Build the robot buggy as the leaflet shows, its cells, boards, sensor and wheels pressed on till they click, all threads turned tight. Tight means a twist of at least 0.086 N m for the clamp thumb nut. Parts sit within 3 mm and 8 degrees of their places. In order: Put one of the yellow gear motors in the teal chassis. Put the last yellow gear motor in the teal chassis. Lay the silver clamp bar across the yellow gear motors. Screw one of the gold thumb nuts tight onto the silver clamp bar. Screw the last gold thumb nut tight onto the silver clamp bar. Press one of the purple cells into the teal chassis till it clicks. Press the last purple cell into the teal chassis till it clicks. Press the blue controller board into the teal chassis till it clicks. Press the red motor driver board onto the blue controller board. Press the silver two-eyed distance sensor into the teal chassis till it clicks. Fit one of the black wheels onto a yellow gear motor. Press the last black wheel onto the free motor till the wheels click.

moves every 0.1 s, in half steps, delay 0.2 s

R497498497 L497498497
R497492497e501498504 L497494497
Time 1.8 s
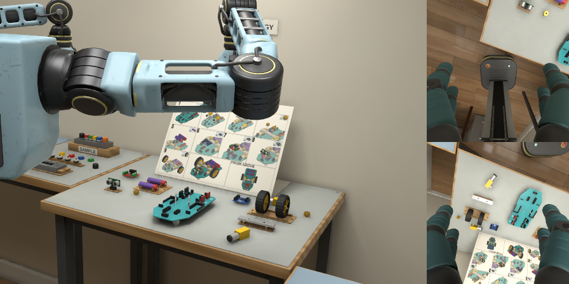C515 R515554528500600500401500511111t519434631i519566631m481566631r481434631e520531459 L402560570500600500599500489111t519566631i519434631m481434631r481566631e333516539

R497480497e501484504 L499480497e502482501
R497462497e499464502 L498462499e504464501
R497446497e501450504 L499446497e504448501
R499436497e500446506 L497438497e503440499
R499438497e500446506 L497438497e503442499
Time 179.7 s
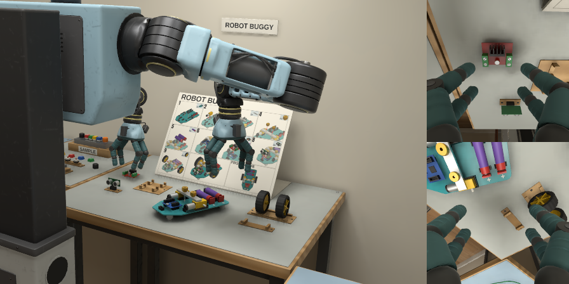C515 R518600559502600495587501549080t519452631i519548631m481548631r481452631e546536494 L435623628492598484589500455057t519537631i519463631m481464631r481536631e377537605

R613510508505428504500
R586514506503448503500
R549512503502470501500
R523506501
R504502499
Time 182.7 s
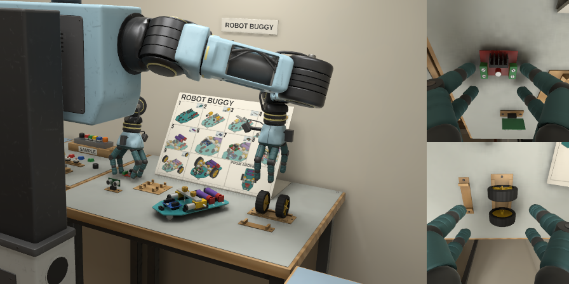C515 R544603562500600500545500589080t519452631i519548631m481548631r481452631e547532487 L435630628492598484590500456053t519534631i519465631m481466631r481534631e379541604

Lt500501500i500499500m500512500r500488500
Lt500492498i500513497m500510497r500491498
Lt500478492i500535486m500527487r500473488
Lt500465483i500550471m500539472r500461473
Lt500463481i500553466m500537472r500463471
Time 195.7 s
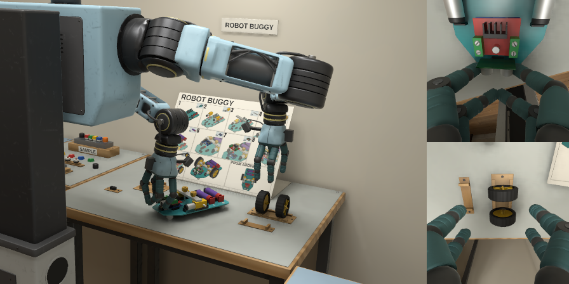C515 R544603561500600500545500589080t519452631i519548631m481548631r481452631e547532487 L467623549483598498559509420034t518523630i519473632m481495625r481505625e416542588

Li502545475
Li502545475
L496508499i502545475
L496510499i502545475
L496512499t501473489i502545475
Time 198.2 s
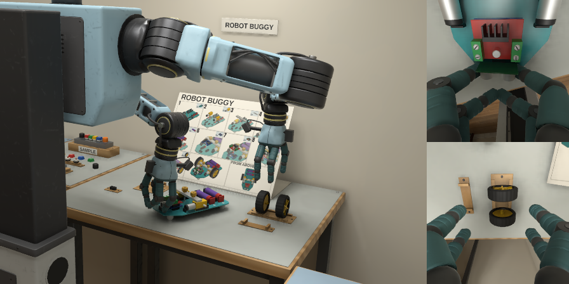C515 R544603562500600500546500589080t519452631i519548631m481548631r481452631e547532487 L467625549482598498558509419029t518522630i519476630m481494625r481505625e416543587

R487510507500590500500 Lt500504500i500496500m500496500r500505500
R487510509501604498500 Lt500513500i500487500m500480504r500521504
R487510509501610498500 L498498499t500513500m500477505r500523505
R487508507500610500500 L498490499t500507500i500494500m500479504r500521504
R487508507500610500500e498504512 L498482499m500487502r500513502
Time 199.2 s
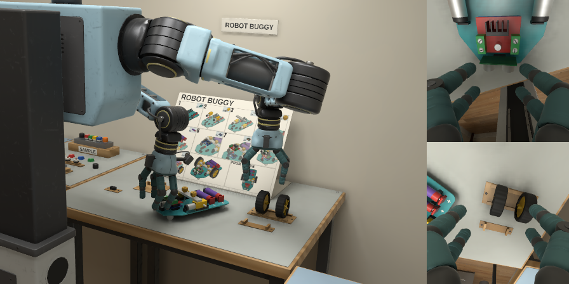C515 R540607565499600500597501474080t519452631i519548631m481548631r481452631e546535490 L467620549482598498558509419054t518535630i519464631m481466631r481534631e416541588

R490508505498612499500 L464402537
R488510505498612499500 L439414561
R487510507499612497500 L421436580
R487510507501612498500 L408464595
R487510507501610498500 L402484602
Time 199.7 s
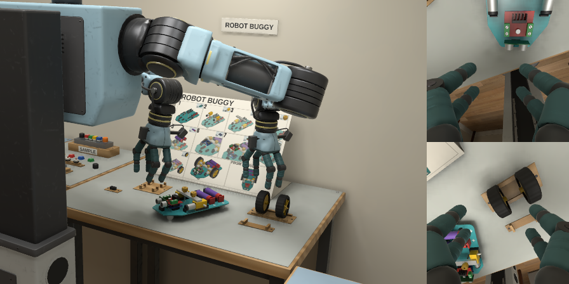C515 R538609566499600500548500412080t519452631i519548631m481548631r481452631e545538491 L461603556483598498558509419054t518535630i519465631m481465631r481535631e410532596

R490510505500604500500 L399494603
R491512503500596500500 L399500603
R492514504500580500500 L399500605
R492514504500560500500 L399500605
R493510502500538500500 L397500604
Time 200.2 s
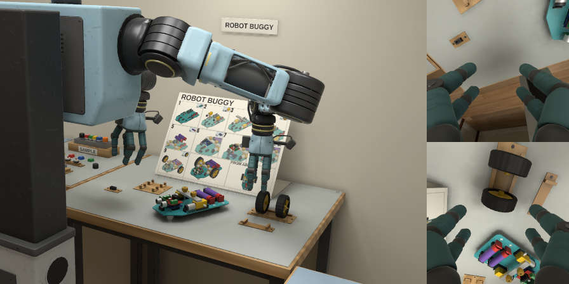C515 R537612567500600500476500403080t519452631i519548631m481548631r481452631e544541493 L442600577483598498558509419054t518535630i519465631m481465631r481535631e386527606

L397502604
L397502602
L400500601
L405502596
L412506590e430490476
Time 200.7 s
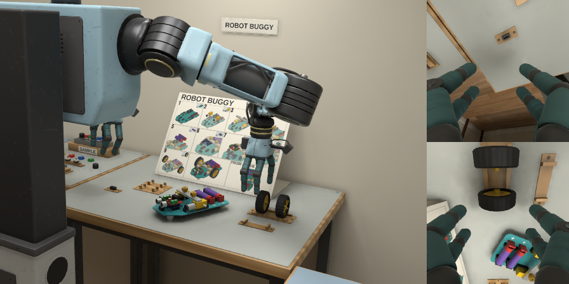C515 R536614568499600500455500411080t519452631i519548631m481548631r481452631e544542493 L423600597482598498558508419054t518535630i519465631m481465631r481535631e360523606

L427512574e453494481
L446514554502500501500e467498486
L467512532e483500493
hold
hold
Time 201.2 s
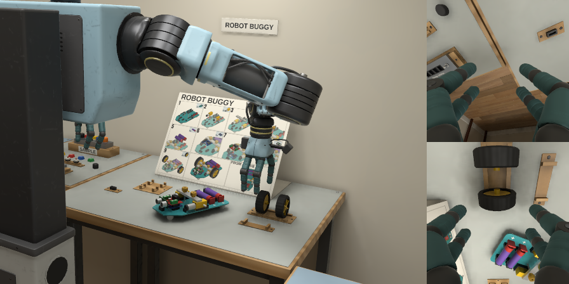C515 R536614568500600500455500411080t519452631i519548631m481548631r481452631e544542493 L406602615482598498558509419054t518535630i519465631m481465631r481535631e346521602

hold
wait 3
R501500498 L503500499
hold
hold
hold
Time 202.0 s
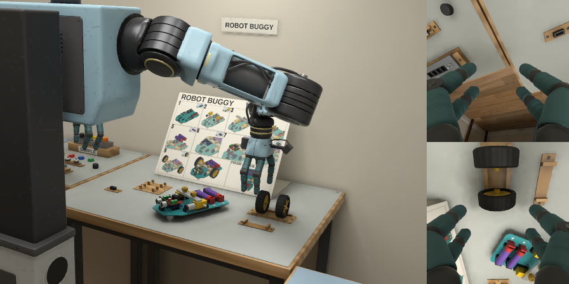C515 R536614568500600500455500411080t519452631i519548631m481548631r481452631e544542493 L405603616482598498558509419054t518535630i519465631m481465631r481535631e345521602

R499498497
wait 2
R501516498
R501532498
R501546498
R501552498
R498546499
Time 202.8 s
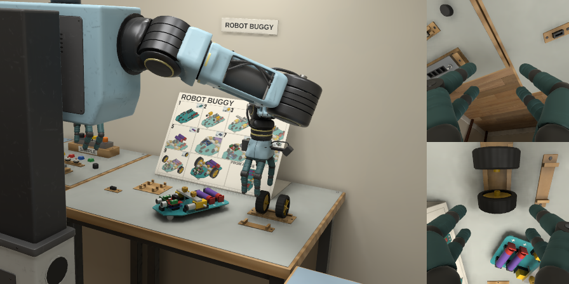C515 R536615568500600500455500411080t519452631i519548631m481548631r481452631e544543494 L405603616482598498558509419054t518535630i519465631m481465631r481535631e345522602

R499536497
R499520497
hold
R498502499
hold
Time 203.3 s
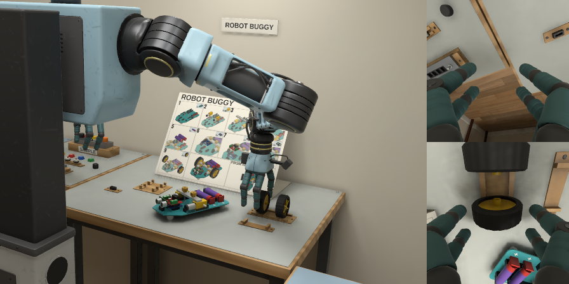C515 R536625568499600500455499411080t519452631i519548631m481548631r481452631e542546495 L405603617482598498558509419054t518535630i519465631m481465631r481535631e345522602

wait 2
Rt500512500i500489500m500488500r500512500
hold
Rt500511500i500489500m500488500r500512500
Rt500512500i500489500m500488500r500512500
Rt500499500i500501500m500488500r500512500
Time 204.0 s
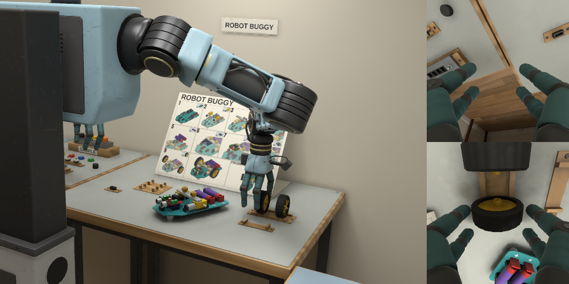C515 R536625568500600500455500411065t519460631i519542631m481541631r481459631e542546495 L405603616482598498558509419054t518535630i519465631m481465631r481535631e345522602

Rm500488500r500512500
Rt500507499i500489499m500491498r500509498
Rt500524495i500466492m500473490r500527490
Rt500537487i500448478m500458476r500541476
Rt500539484i500443471m500459472r500541472
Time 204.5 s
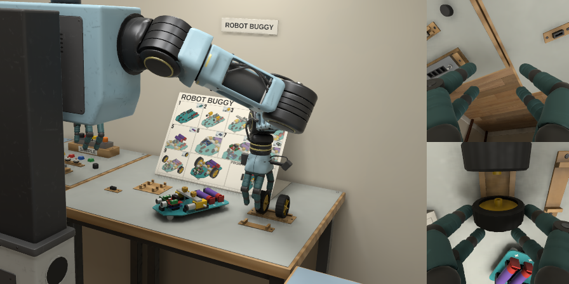C515 R536625568500600500455500411061t519462631i519540631m481525631r481475631e542546495 L405603616482598498558509419054t518535630i519465631m481465631r481535631e345522602

R499492497t500542483i500440467m500472480r500528480
R499482497m500475482r500526482
R498466499i500440468
R496450499t500540483m500474481
R484432504500504500500
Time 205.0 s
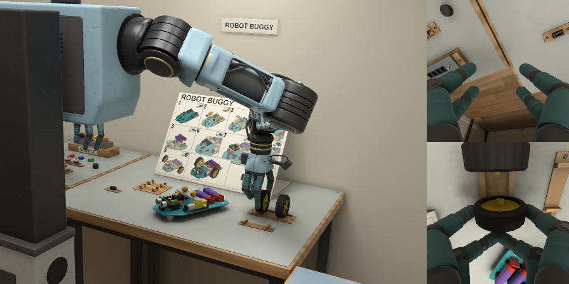C515 R536624568500600500455500411056t519467630i519539631m481505623r481495623e542546495 L405603617482598498558509419054t518535630i519465631m481465631r481535631e345522602

R461416511500510500500
R433416521500516500500e502484526
R405434529500520500500
R389460535498522499500
R379480538498522499500
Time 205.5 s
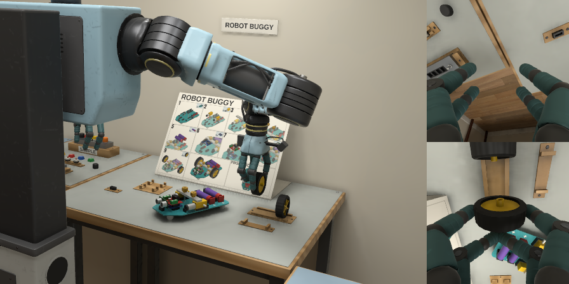C515 R531611570500600501451500413056t519467630i519539631m481505624r481495624e544542495 L405603616482598498558509419054t518535630i519465631m481465631r481535631e345522602

R375492539499524502500
R372496540499524502500
R373498538500524500500
R375500539500524500500
R377512538502524501500
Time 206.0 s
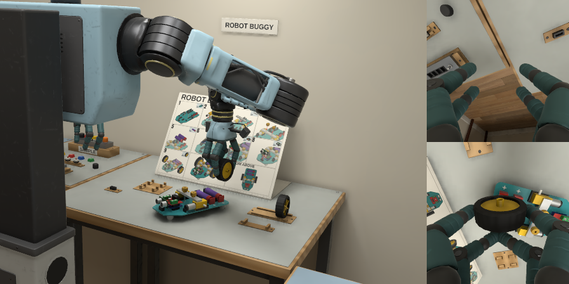C515 R507606578500600500437500422056t519467630i519539631m481505624r481495624e539547508 L405603617482598498558509419054t518535630i519465631m481465631r481535631e345522602

R382530537502524501500
R398554531502520501500
R424574523502518501500
R450582512501514503500
R475576505501510503500
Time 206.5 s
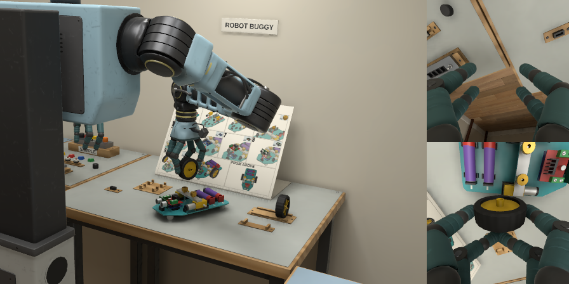C515 R484609586500600500426500433056t519467630i519539631m481505624r481495624e526554524 L405603617482598498558509419054t518535630i519465631m481465631r481535631e345521602

R490558499
hold
hold
hold
hold
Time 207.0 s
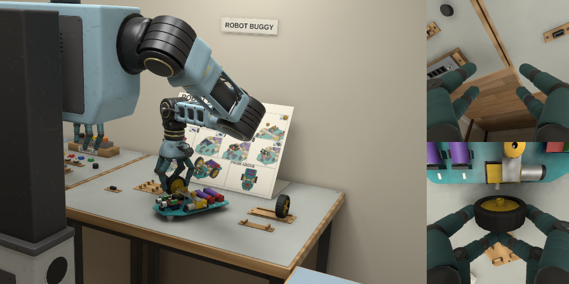C515 R476623588499600500421499439056t519467630i519539631m481505624r481495624e519559526 L405603617482598498558509419054t518535630i519465631m481465631r481535631e345521602

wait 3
R503500499
hold
hold
Rt499540484i501440467r500526480
hold
hold
R506504495
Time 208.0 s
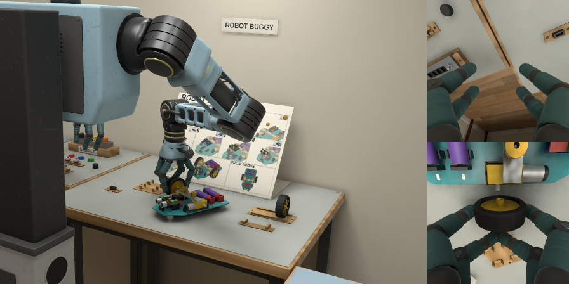C515 R476624588499600500421499439056t519467630i519539631m481505624r481495624e519559525 L405603617482598498558509419054t518535630i519465631m481465631r481535631e345522602

R509510492
R511510491502500501500
R509508490
R507504492
R505500491
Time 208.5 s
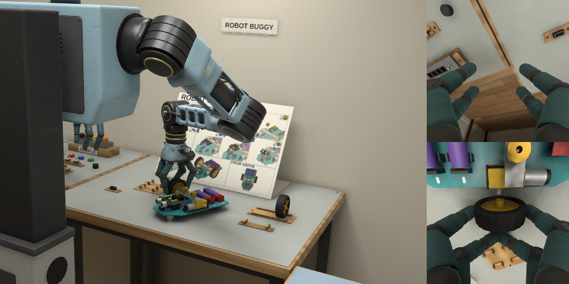C515 R477626588499600500421499439056t518467630i519539631m481505624r481495624e520560525 L405603617482598498558509419054t518535630i519465631m481465631r481535631e345522602

R505498491
R505498491
R507500492
R507500492
R504500493
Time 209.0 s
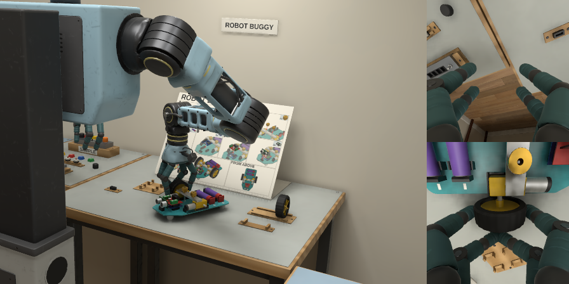C515 R478626586499600501421500439056t518467630i519539631m481505624r481495624e521560523 L405603617482598498558509419054t518535630i519465631m481465631r481535631e345522602

hold
hold
Rt500531490i501451480m500479486r500520486 Lt501495500i500505500m500505500r500495500
Rt500511498i500482497m500493496r500507496
Rt500499500i500501500m500501500r500499500 Li500505500m500505500
R501498498t500497500i500503500m500503500r500497500 Lt500495500i500505500m500505500r500495500
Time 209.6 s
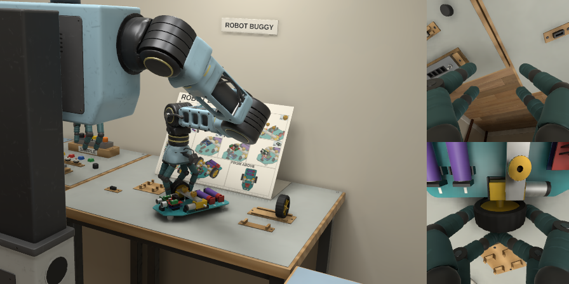C515 R479626586499600501421500439056t518467630i519539631m481505624r481495624e522560522 L405603617482598498558509419054t518535630i519465631m481465631r481534631e345522602

Rt500495500i500504500m500504500r500496500 Lt500497500i500505499m500505499
Rt500483501i500516500m500531506r500469506 Lt500489498i500518496m500518496r500482496
Rt500482500i500518499m500535506r500464506 Lt500496500i500508499m500508499r500492499
Rt500490500i500510500m500533505r500467505 Lt500487497i500520494m500520494r500480494
Rt501500500i500500499m500520501r500480501 Lt500505501i500492502m500492502r500508502
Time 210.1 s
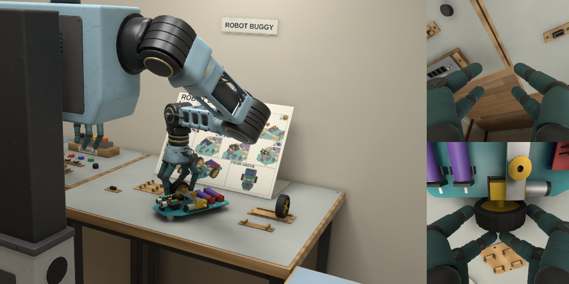C515 R479626586499600501421500439064t518462630i519543631m481509625r481491625e522560522 L405603617482598498558509419039t519528630i519472630m481473631r481528631e345522602

Rt500504500i500493500r500490500
Ri500492500m500505500r500494500 Lt500508502
Rt500501500m500503500
hold
hold
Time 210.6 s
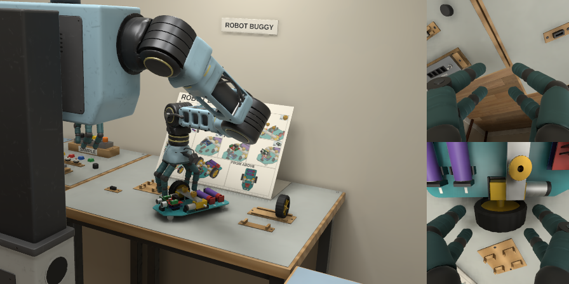C515 R479626586499600501421500439083t518452631i519551631m481546631r481454631e522560522 L405603617482598498558509419034t519526631i519475630m481476631r481524631e345522602

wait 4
R499496497 L503498497500498500500
R499488497 L524502489500488500500
R501476496500498500500 L555506479501472498500
R506456494500488500500 L590510467499448496500
R514440488500472500500 L617512459500426494500
R534434473500444500500 L634514453500410492500
